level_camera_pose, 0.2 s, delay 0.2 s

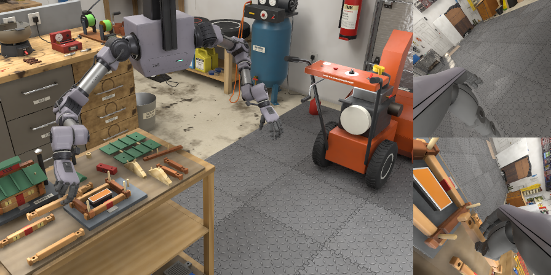R -512 906 1168, -38 88 -30, 73 8 -68, 12, tips 15 34 124, 22 61 125, 5 60 125, -12 41 57, -27 39 53. L 311 1046 1901, 0 100 0, -51 0 86, 96, tips 15 12 123, 26 -105 124, 5 -106 125, -16 -106 122, -40 -102 103. Base. Camera 1755, 0 49 87, 100 1 0
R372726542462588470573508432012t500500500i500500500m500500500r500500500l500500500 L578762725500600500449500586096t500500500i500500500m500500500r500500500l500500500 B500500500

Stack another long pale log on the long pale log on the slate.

R384719562464588469573506432000t506536481i498480492m500482491r500502498l500501498 L578761725
